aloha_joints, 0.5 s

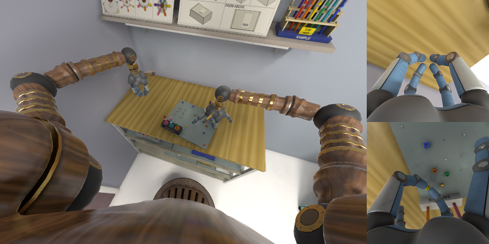R joints 38 77 -106 109 72 -79 61, 602 -95 883, 1 0 -100, 97 23 1, 9, tips 0 -15 163, 133 0 168, 0 14 163, -131 0 168. L joints 61 84 -98 89 84 -81 101, 715 444 961, 0 0 -100, -32 -95 0, 19, tips 0 20 179, 20 0 179, 0 -19 179, -19 0 179. Torso joints 388. Base. Camera 107 15 1619, 53 10 -84, 19 -98 0
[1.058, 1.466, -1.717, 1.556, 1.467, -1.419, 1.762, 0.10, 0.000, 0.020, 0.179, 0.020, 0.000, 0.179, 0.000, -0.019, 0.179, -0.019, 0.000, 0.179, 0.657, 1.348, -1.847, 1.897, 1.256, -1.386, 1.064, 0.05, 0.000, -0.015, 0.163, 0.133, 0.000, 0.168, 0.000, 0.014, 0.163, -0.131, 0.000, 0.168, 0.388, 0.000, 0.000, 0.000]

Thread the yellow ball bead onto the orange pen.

[1.058, 1.465, -1.718, 1.554, 1.466, -1.418, 1.761, 0.10, 0.000, 0.020, 0.179, 0.020, 0.000, 0.179, 0.000, -0.019, 0.179, -0.020, 0.000, 0.179, 0.545, 1.462, -1.693, 1.992, 1.413, -1.502, 1.090, 0.00, 0.000, -0.012, 0.161, 0.132, 0.000, 0.168, 0.000, 0.012, 0.160, -0.132, 0.000, 0.168, 0.389, 0.000, 0.000, 0.000]
